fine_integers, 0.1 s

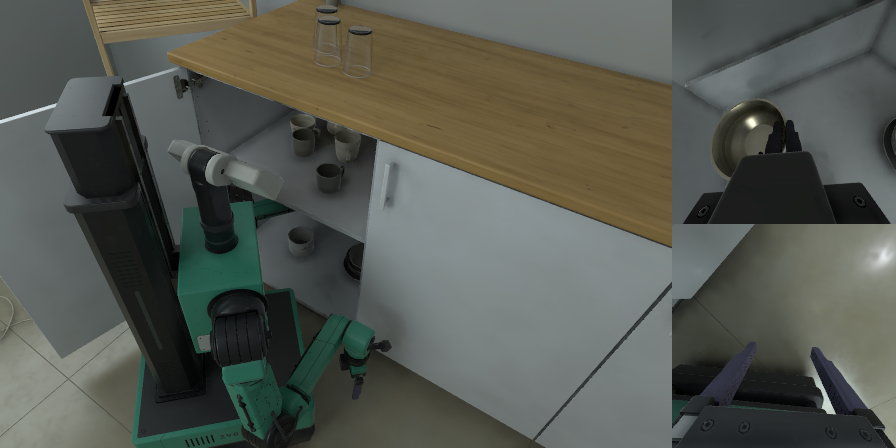R 341 -97 156, -2 3 -100, 0 -100 -3, 80. L 407 601 259, 57 47 -67, 50 -85 -16, 4. Camera 121 -669 1326, 18 71 -68, 98 -21 4
34057,-9734,15574,-31137,-13,252,8000,40677,60130,25873,-25221,-5946,-10309,440

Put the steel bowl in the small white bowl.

34057,-9755,15560,-31132,-12,241,8000,42607,54947,26052,-25888,-4753,-10664,0
